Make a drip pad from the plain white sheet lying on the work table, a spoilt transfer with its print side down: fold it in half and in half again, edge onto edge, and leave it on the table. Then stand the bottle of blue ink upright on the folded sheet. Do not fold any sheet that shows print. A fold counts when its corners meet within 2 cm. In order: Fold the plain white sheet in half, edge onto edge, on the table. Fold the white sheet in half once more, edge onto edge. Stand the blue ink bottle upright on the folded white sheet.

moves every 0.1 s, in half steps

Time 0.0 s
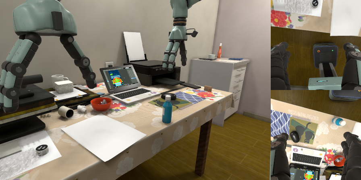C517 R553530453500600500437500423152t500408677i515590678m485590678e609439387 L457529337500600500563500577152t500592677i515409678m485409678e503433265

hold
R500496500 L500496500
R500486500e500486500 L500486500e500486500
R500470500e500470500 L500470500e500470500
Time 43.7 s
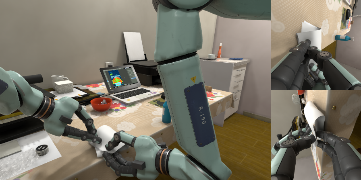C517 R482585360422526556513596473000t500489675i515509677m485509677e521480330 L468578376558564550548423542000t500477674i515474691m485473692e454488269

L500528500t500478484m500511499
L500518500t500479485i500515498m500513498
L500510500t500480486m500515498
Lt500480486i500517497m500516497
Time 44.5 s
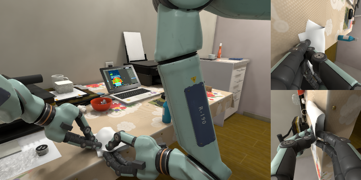C517 R483585360422526556512595473000t500489675i515509677m485509677e521480330 L467582375558564550548424543000t500475675i515475691m485475691e454490270

L501498503i500519496m500522494
L501492503i500521495m500524494
L498480506i500518497m500525494
L495470511i500514498m500528493
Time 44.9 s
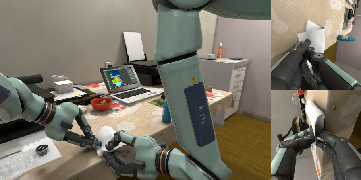C517 R483585360422526556512595473000t500489675i515509677m485509677e521480330 L467580376558564550548424542000t500474674i515475691m485476690e454489270

L490468522500496500500i500510499m500523495
L485472533500492500500i500510499m500513498
L478476545500488500500i500510499m500510499
L475484553500488500500i500509499m500509499
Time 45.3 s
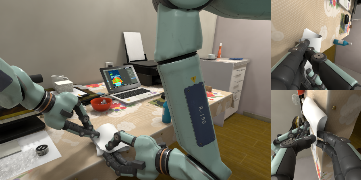C517 R483585360422526556512595473000t500489675i515509677m485509677e521480330 L464574383555564553546424545000t500474674i515472691m485474691e455486274

L475496553500488500500i500511499
L477506550502488501500t500484489e512526529
L481510536i500512498
L487508523500494500500i500515498
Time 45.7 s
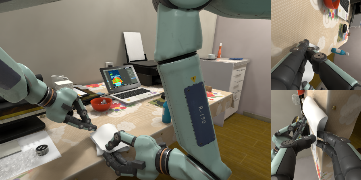C517 R482585360422526556512595473000t500489675i515509677m485509677e521480330 L459574393551564557543423548000t500474674i515471692m485473691e458491281

L495506511i500514498
Li500511499
L500500500
R500500500
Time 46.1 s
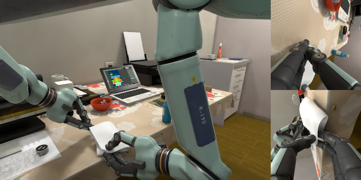C517 R483585360422526556512595473000t500489675i515509677m485509677e521480330 L458575394550564558542424549000t500474674i515470692m485473691e459492282

Li500515498
L503502502502502501500t500485488m500510499
L508506505504504505500i500514498m500509499
L515512510507508507500t500485487i500511499
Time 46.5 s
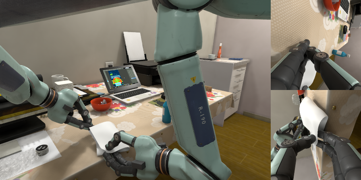C517 R482586360422526556512595473000t500489675i515509677m485509677e521480330 L459576395550564558545424546000t500475674i515472692m485473691e459492282

L521518511510512511500t500483485i500510499m500508499
L521522511510512511500m500507500
L517522511506510509500t500481483i500514498
L507520507504504505500t500481483m500505500
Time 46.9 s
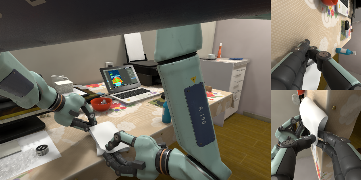C517 R483586360422526556512595473000t500489675i515509677m485509677e521480330 L463580397550564558553424538000t500477674i515473692m485474691e460495284

L503516502t500482483i500513498m500504500
R502498501 Lt500476477i500512499m500506499
R506498506 L501506498t500478482m500507499
R508496513499500497500 Lt500477482i500512499
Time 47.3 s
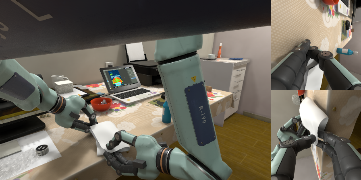C517 R483585361422526556513595473000t500489675i515509677m485509677e521480330 L463581397550564558553424538000t500478674i515474691m485476691e460496284

R512492518e501486520 Lt500475481
R516492523499500497500e501484527 Lt500474481i500514497m500508499
R517494525498500496500 Lt500477484i500513498m500510499
R512492529497500493500 Lt500476483i500510499m500513498
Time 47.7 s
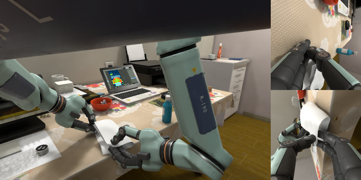C517 R487584365423529556515595472000t500489675i515509677m485509677e521478335 L463581397550564558553424538000t500476674i515474691m485474692e460496284

R511494531497500491500 Lt500477483i500514498m500517497
R509496530497500491500 Lt500476482i500512499m500513498
R507498529497500491500 Lt500477484i500515498m500510499
R505498525497502493500 Lt500476483i500515497
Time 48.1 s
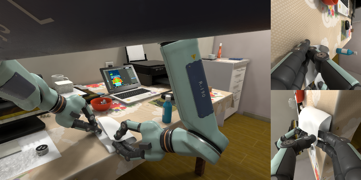C517 R488583372425536556521593470000t500489675i515509677m485509677e523472340 L463581398550564558553424538000t500477675i515474692m485475691e460497284

R505498518497502493500 Lt500476484
R503498509 Lt500478485
Lm500513498
Lt500481487m500515497
Lm500517497
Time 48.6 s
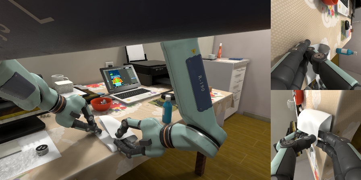C517 R489583373426538556523592469000t500489675i515509677m485509677e523470342 L464581398550564558553424538000t500475675i515475691m485474692e460497284

Lt500479486i500514498m500513498
R498502499 Lt500480486m500511498
R498504499501498498500 Lt500479485
R499506502501498496500 Li500513498
R499508502500496493500 Li500512498
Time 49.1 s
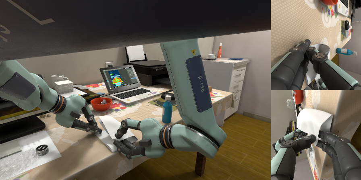C517 R489584373426539555525592469000t500489675i515509677m485509677e523470342 L464581398550564558553424538000t500476675i515474691m485474691e460497284

R497510501499496490500e504490512 Lt500480486
R497514501500496488500
R499512502500496488500 Li500513498m500512498
R498510503499496490500 Lm500514498
